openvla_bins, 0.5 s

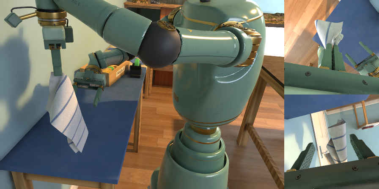R -212 25 817, -14 79 -60, 99 12 -7, 80. L -224 -64 604, -6 89 45, -36 -44 83, 3. Base. Camera 555, 6 -89 -44

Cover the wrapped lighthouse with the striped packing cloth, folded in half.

121 136 119 129 109 101 185 128 128 128 128 128 128 14 128 128 128
